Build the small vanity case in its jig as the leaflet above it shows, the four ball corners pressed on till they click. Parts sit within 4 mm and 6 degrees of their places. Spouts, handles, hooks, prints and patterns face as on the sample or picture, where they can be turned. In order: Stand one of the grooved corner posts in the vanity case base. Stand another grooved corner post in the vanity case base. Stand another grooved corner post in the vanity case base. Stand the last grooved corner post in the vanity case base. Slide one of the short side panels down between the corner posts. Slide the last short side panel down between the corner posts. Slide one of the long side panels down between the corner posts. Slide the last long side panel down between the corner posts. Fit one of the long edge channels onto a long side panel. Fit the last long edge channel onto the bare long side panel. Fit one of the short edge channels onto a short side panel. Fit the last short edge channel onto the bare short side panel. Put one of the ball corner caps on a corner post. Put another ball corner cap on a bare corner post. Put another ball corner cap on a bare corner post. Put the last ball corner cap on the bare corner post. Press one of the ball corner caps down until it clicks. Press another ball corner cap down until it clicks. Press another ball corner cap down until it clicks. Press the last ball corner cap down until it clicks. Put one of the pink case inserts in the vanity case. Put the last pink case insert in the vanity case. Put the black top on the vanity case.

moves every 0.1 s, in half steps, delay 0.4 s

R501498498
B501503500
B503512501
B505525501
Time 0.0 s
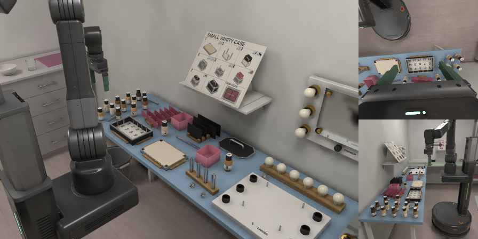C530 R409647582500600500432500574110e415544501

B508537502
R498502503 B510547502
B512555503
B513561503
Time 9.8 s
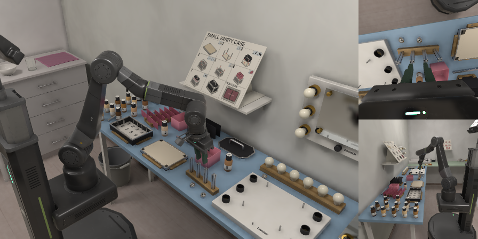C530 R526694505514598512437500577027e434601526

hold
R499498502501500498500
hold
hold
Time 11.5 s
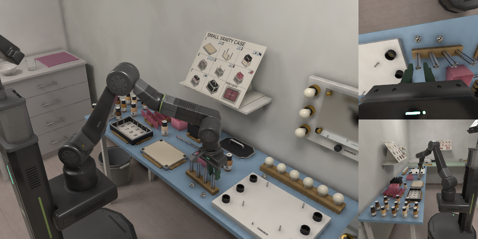C530 R537705496514598511437500577027e449611520

hold
hold
R497498500
R497498500499500502473
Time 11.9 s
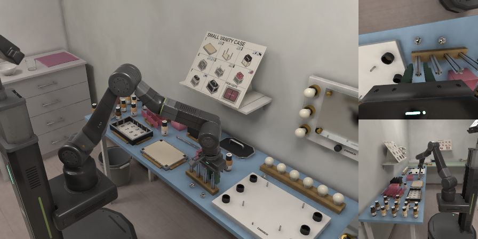C530 R537711496514598511437500577027e451612520

hold
hold
hold
hold
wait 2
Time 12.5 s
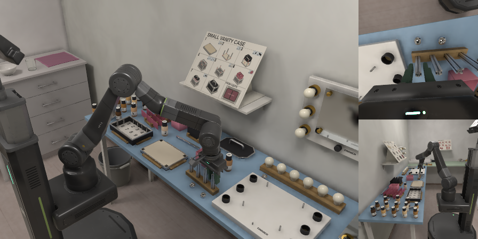C530 R536711496513599511437500577015e451612520

hold
hold
hold
R497496500
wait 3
R497480500
R497460500
R497446500
R497442500
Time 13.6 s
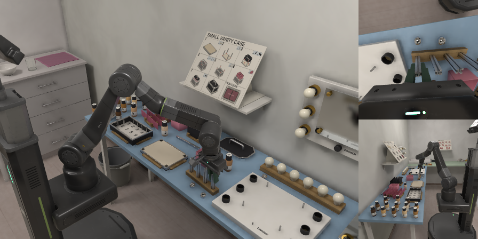C530 R536710496513599511437500577014e451612520

R498430503
R494420508
R481414528
R463418550
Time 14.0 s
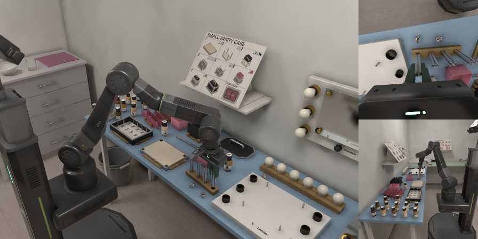C530 R536704496513599511437500577014e449610520

R447446573500498500500
R439474587
R436492595500498500500
R434496595
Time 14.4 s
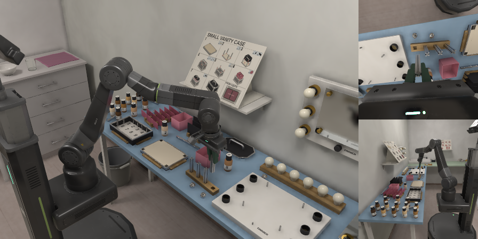C530 R534686500513599511437500577014e442606522

R434498595502498501500
R434498595502496501500
R434500595
R434498595
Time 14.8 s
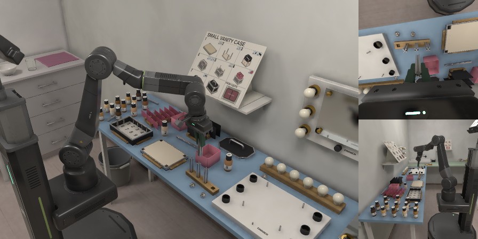C530 R521681518513599510436500577014e428599530

R434498595500498500500
R434498595
R434498595
R436498595502498501500
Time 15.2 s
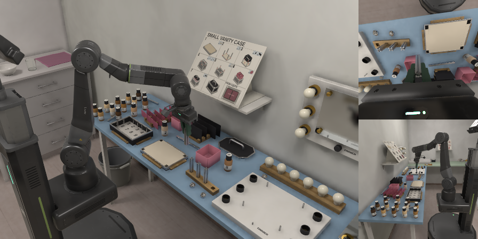C530 R509681536513599511434500576014e414594535

R435500594
R435504594502498501500
R439526587
R450552575500498500500
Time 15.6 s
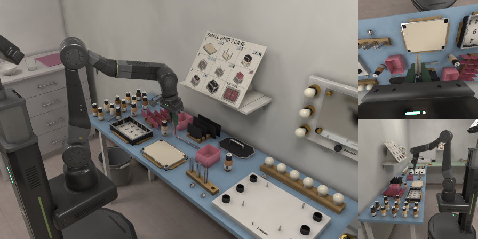C530 R494681559513599511434501575014e402592536

R468576549
R483588525
R494576508
R499552502
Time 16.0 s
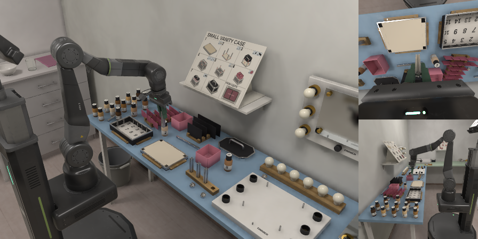C530 R482683576512599511433500574014e395591536

R500524497
hold
R498498499
hold
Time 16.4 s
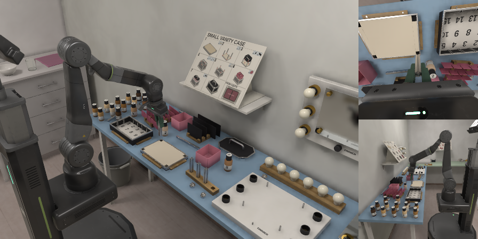C530 R478699583512599511432500574014e400592542

R500500500
R503510502502498501500
R505522503
R503524502
R499520502
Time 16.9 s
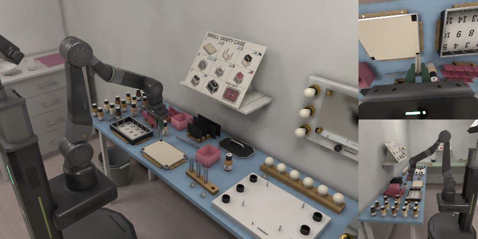C530 R478703583512599511432500574014e402593543

R497516500501500498500
R500514500
hold
hold
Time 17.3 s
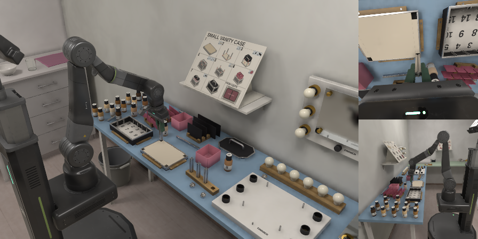C530 R478706583512599512432499573014e405593545

hold
R500514500
R500520500
R500524500
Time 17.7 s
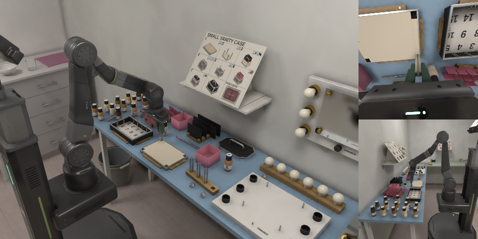C530 R478708583512598512432499573014e406593545

R500526500
R500524500
hold
hold
hold
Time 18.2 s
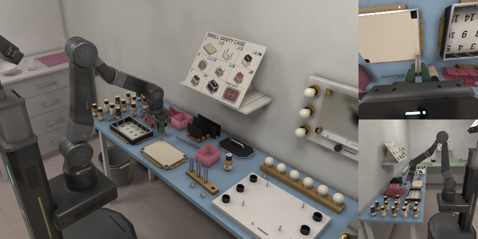C530 R478709583512598512432499573014e406594546

R500508500500500500513
R498500499
hold
R499498502
hold
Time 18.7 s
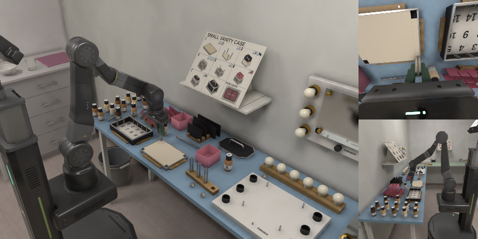C530 R478711583512598512432499573014e407594546

hold
hold
hold
R498480499
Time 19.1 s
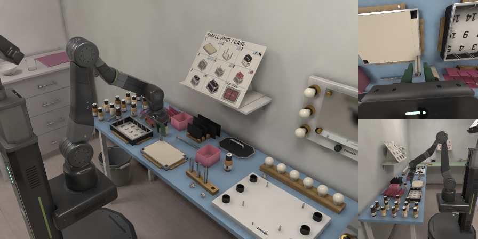C530 R478711584512598512432499573027e407594546

R500460497
R501444496
R506440492
R522450464
R543464435
R554478416500502500500
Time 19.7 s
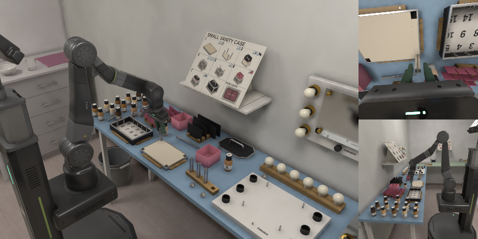C530 R478707583512598512432499573027e404593544

R557488411
R558494409498502499500
R558498409498504499500
R558498409
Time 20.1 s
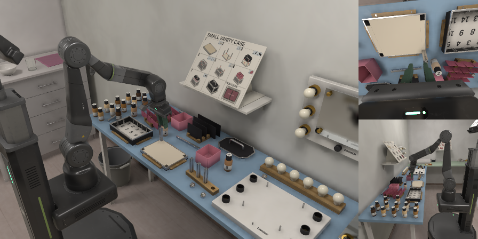C530 R483696576512598513432499573027e401592540

R558500409
R558500409500502500500
R557500411
R557500411498504499500
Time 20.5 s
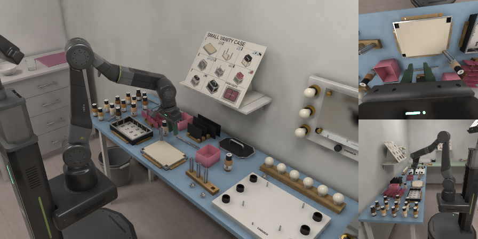C530 R496694557513598512433499574027e407593538

R557500411
R558500409498504499500
R557500411
R554502416
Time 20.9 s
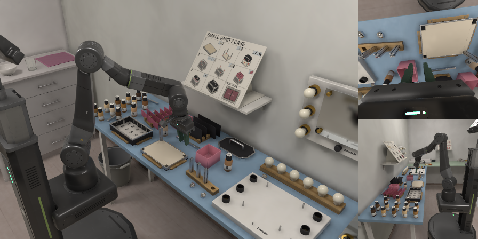C530 R508694537512598513434499575027e418595535

R548504424
R537504443
R524504463
R510502482
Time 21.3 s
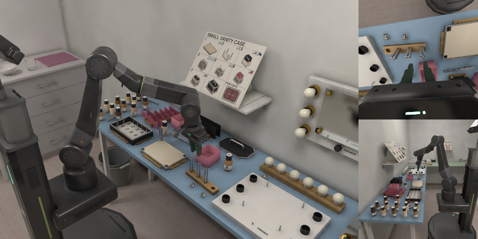C530 R521695518513598512436499577027e430600530

hold
R497500500
hold
hold
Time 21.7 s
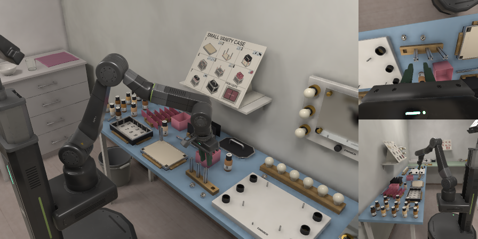C530 R529696505513598512436499577027e439604525

hold
R497512500500502500500
R497526500
R500534500
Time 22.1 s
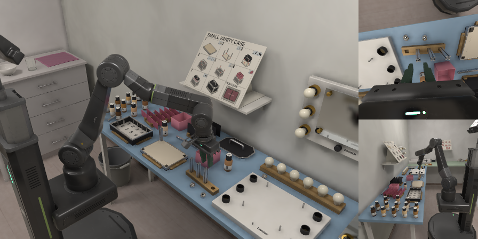C530 R529696504513598511436500577027e440604525

R500534500
R497536500
R497536500
R497530500
R497524500
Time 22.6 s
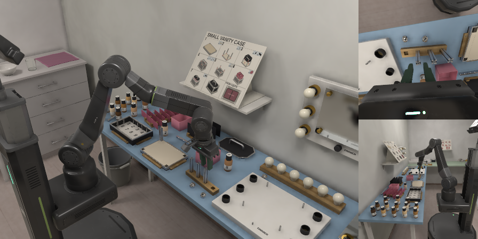C530 R530701504513599511437499577027e441605525

R497514500
hold
hold
hold
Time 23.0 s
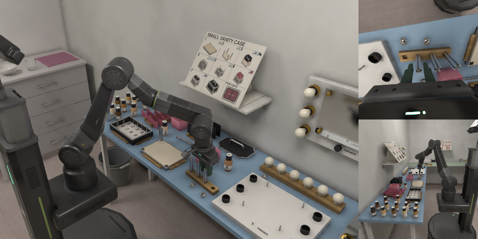C530 R530708504513599511437499577027e444607524

R499498502500500500473
hold
hold
R498498499
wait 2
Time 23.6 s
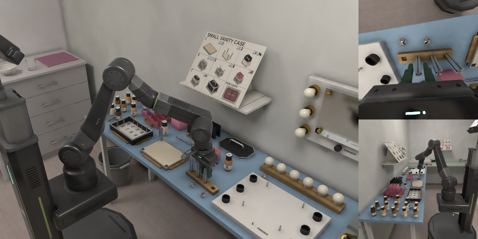C530 R529710504513599511437499577027e445607524

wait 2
R497480500
R497462500
R497448500
R499444502
R499434502
